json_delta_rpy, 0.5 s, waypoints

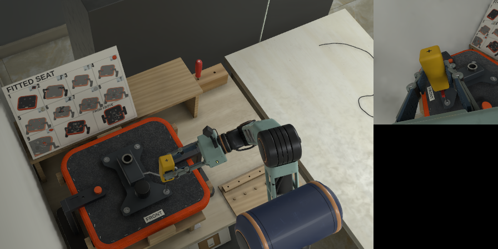R 408 185 425, 18 93 -33, 98 -19 0, 41. Base. Camera -265 526 1865, 46 -27 -84, -47 -88 3

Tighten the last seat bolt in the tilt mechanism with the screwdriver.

{"arm": {"position": {"x": -0.3, "y": 0.0, "z": -7.8}, "rotation": {"roll": 0.1, "pitch": 0.2, "yaw": 0.0}, "grip": 0.20}}
